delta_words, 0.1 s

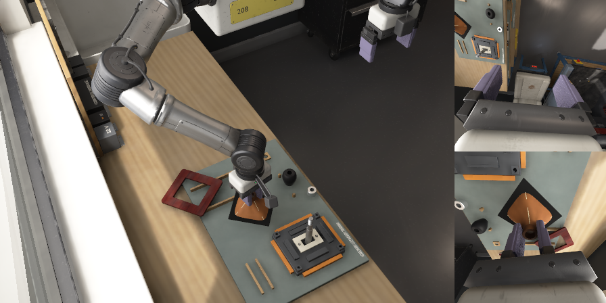R -3 957 680, 0 100 0, -79 0 -61, 25. L 317 652 860, 0 100 0, 90 0 44, 94. Camera 1096, -5 75 65, 100 7 0

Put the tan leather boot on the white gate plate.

R right 27 up 36 near 15 ccw 9 close 11 L right 0
